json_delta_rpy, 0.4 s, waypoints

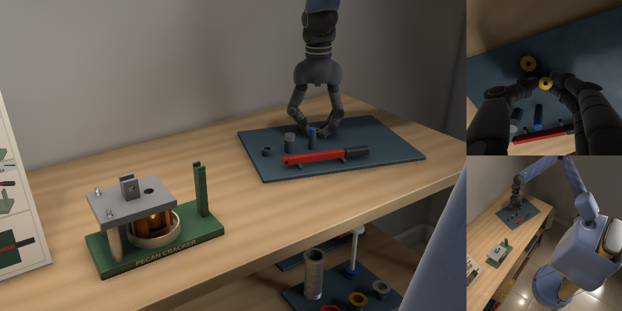R 720 -165 34, -1 0 -100, -59 -81 1, 19, tips 0 -22 177, 15 20 179, -15 20 179. Camera -75 464 481, 79 -40 -46, -47 -88 -4

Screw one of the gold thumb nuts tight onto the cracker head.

{"arm": {"position": {"x": 0.0, "y": 0.0, "z": 6.0}, "grip": 0.00, "thumb": {"thumb_x": 0.0, "thumb_y": 23.0, "thumb_z": -10.0}, "index": {"index_x": 0.0, "index_y": -16.0, "index_z": -7.0}, "middle": {"middle_x": 0.0, "middle_y": -16.8, "middle_z": -7.0}}}
